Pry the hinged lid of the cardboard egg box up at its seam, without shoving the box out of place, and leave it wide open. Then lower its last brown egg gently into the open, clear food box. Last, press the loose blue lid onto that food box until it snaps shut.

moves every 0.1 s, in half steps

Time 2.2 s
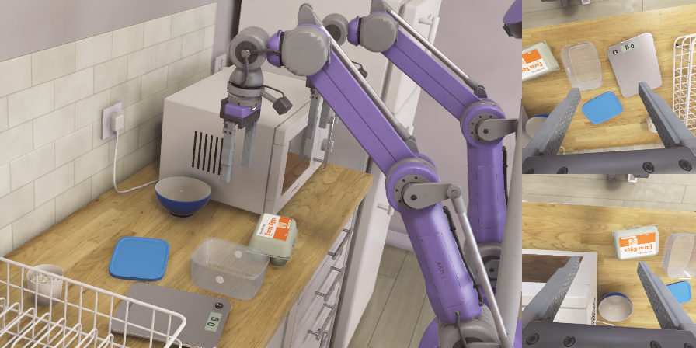C525 R551640625500600500458500409080e642615604 L504636544500600500458500409080e586623527

R500500500500500500460 L500500500500500500460
R501512496501498504460 L509510509500498500460
R504528490502496512460 L523526522500498500460
R509546483503492519460 L541542537500496500460
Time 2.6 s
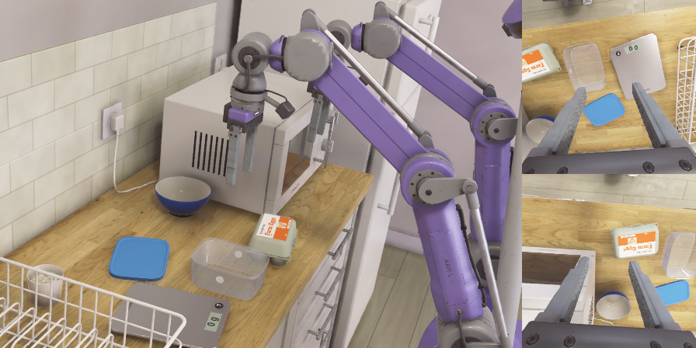C525 R551644624494600501460499408048e647613603 L507640547500600500459500409056e593619527

R511562480504490525460 L555556549500494500460
R510572475506488529460 L560566556500492500460
R510576473507488532500 L562570558500492500465
R510576473507488532500 L562570558500492500500
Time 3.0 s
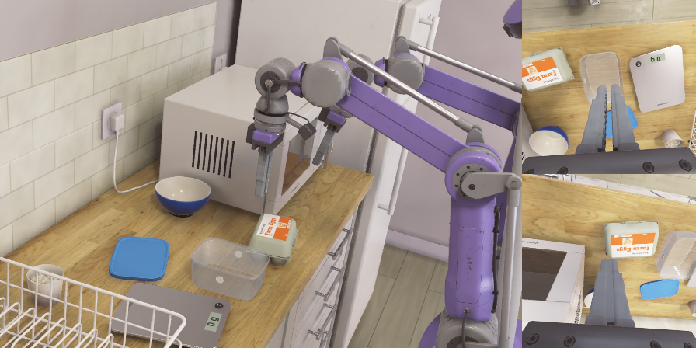C525 R554660618473596504469496405000e669611599 L520654559500600499465499406000e612613524

R512576474507486532500 L562570558502492500500
R512576474505486531500 L562568558502492500500
R513576472505488531500 L562568558500492498500
R511576471505488531500 L562570558500492498500
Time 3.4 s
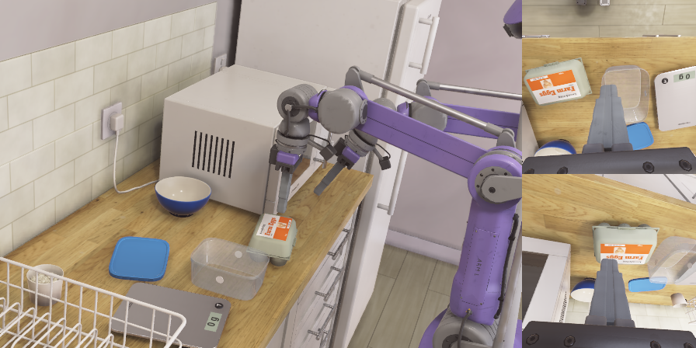C525 R556677613451587505480494402000e688614597 L534669572500600500470500404000e622611519

R511574471507486532500 L562570558500492498500
R511574471507486532500 L562568558500492500500
R511574471505488531500 L562568558502492500500
R508572473505488531500 L552570555502494500500
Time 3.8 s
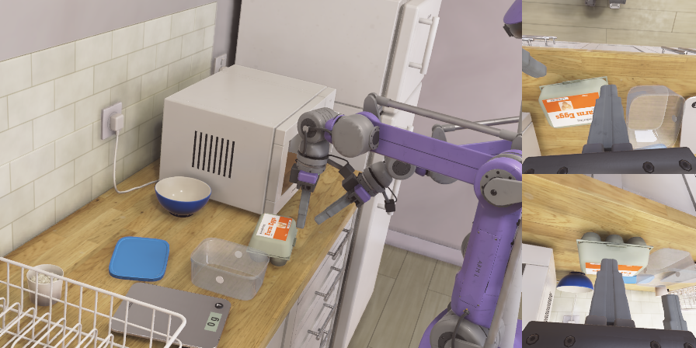C525 R558693606431572503490495401000e700619598 L547684584499600500476500403000e624611515

R504570476505486531500 L539570549500494498500
R495564483506486529500 L520570540500494498500
R481556489506488527500 L503570531500494498500
R473544494504492523500 L493562521502494498500
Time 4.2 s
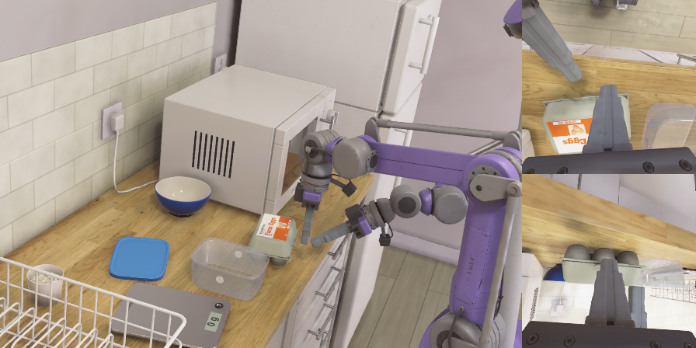C525 R556706603417555499500499400000e695616598 L551699592500600500480500402000e620611518

R469530501503494517500 L489552517
R479516503502496511500 L493534509500498500500
L497514504
R500502500
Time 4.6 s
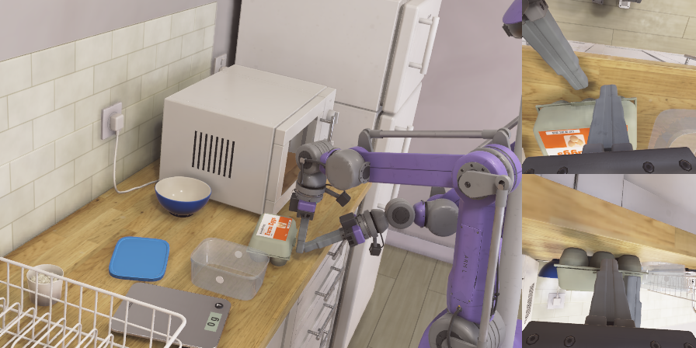C525 R553709603413550498503500400000e681613599 L549705594500600500482500402000e617612522

hold
hold
R494500501 L496500501
R486500502 L489500502
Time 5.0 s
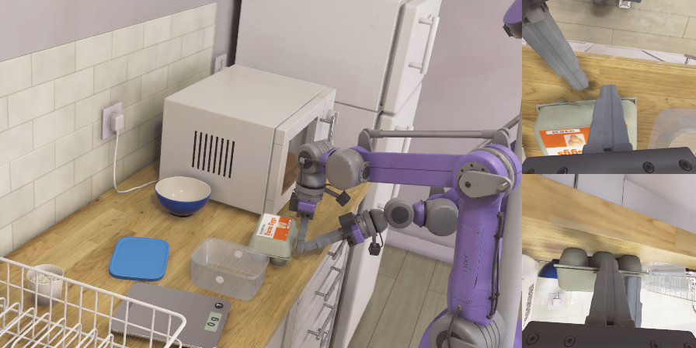C525 R552709604413550498503500400000e680612599 L549705594500600500482500402000e617612522

R481500503 L486502502
R481500503 L486502502
R486500502 L489502502
R489500502 L491502503
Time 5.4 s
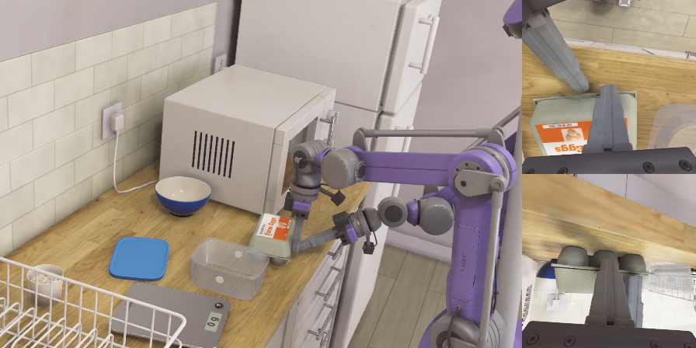C525 R548709604413550498503500400000e676612599 L546706595500600500482500402000e615612523

R492500501 L494504501
L496508499
R498496500
R500492500 L500504500
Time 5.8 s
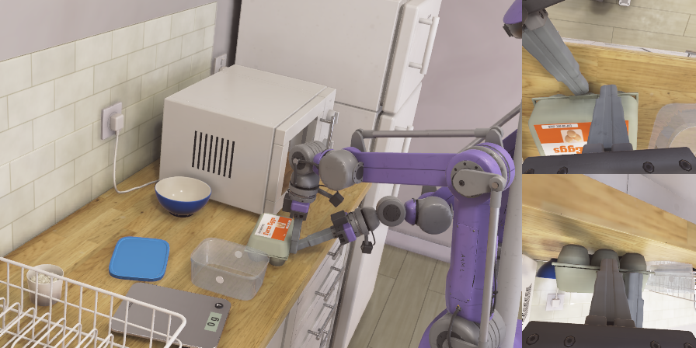C525 R547708604413550498503500400000e675612599 L545707595500600500482500402000e614613524

R500488500
R498484500
R498486502
hold
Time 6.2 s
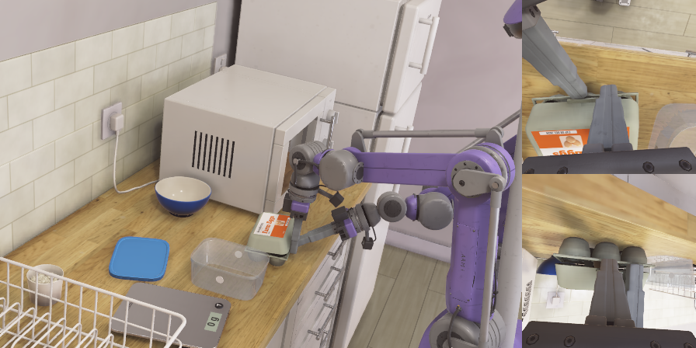C525 R547706604413550498503500400000e679612599 L545707595500600500482500402000e614613524

hold
hold
hold
R494482499500502500500 L506496491
R490462498500506500500 L507488479
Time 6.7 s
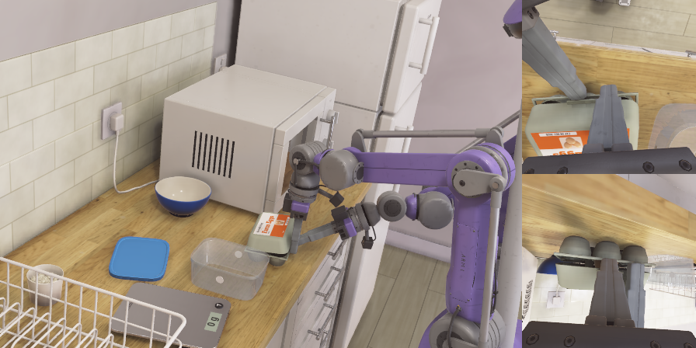C525 R547704605413550498502500400000e680612599 L546706594500600500482500402000e615612523

R484446499 L503480466
R477442502500502500500 L499476457500502500500
R469442505501498496500 L495474455
R462448508499496494500 L491474454500502500500
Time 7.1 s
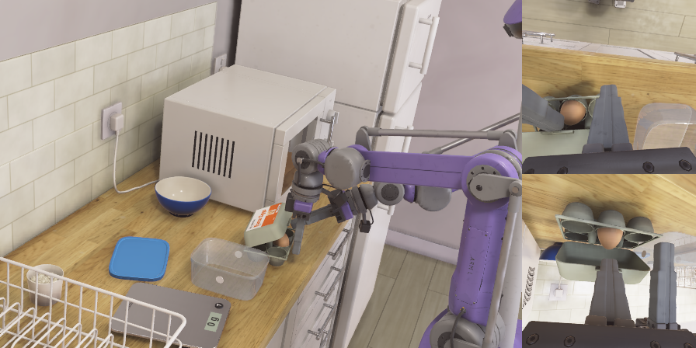C525 R542692605414551500500500400000e687614599 L546701586500600500481500402000e620611519

R458454510499494492500 L491474454
R452458511502492490500 L493474452
R447464512502492490500 L493474452500502500500
R445472514500494490500 L491474454
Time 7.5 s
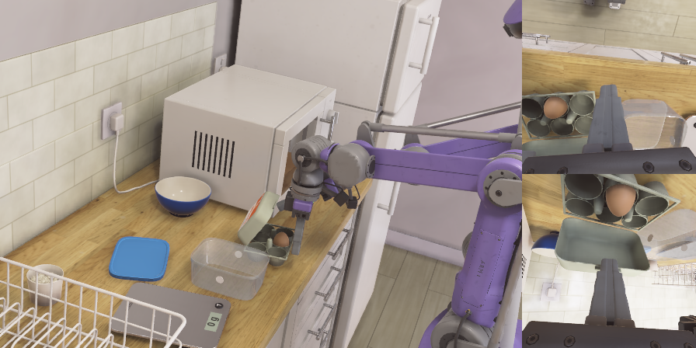C525 R532683607418558495506500400000e680612598 L544696575500600501480501402000e626611515

R443482513500494490500 L487476453
R443488513502494490500 L483478451
R446496512501494492500 L478482450498502500500
R450502510501494492500 L472486449
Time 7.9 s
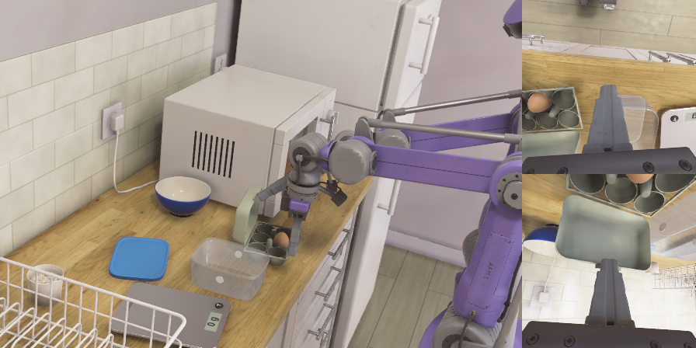C525 R520680610423563492510500401000e666611600 L541691565500600500479500402000e630611514

R460506510501494494500 L471488455
R470506507501496494500 L475490464
R483504503 L487496478
R494500501
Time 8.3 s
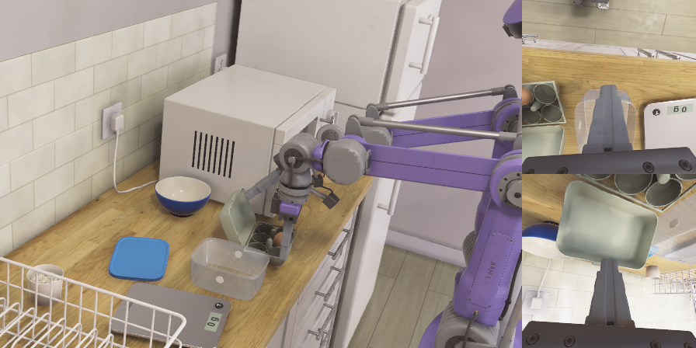C525 R513682611426567490513500401000e658611601 L536689557501600500479500402000e630611516

L500500500
hold
hold
R481506507503504496528
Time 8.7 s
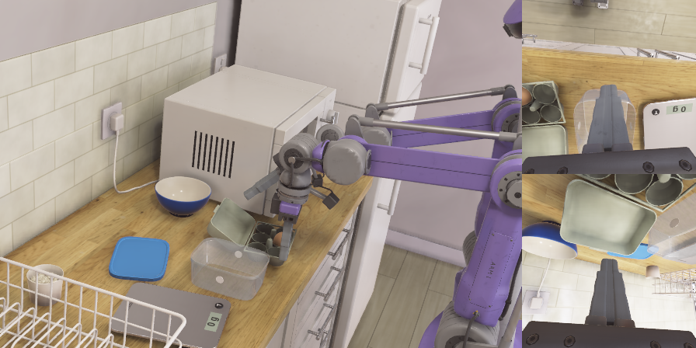C525 R513682611426567490513500401000e658611601 L536689557500600500479500402000e630611516

R459514516506510491500
R438520523506514485500
R423524528509518481500 L498500500
R414526531511520481500
